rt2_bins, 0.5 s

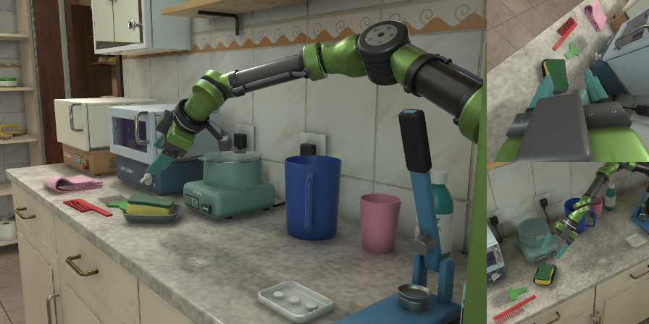R 714 91 149, 75 14 -64, 60 -54 59, 62. Camera -161 539 313, 78 -60 -18, -61 -79 -1

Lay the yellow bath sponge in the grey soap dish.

1 128 128 128 128 128 128 86
